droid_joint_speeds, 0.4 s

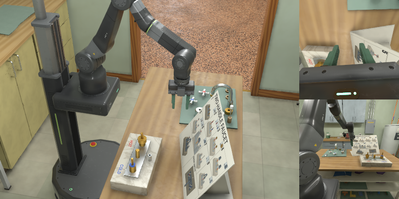R joints 15 38 79 -5 61 70, 558 -217 167, 1 -8 -100, 99 14 0, 49. Torso joints 503. Base. Camera 710 -1483 1171, -18 77 -61, 98 22 0

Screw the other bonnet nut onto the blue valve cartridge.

[-0.22, 0.05, -0.04, 0.04, -0.18, -1.61, 0.56, 0.000, 0.000, 0.000, 0.000]
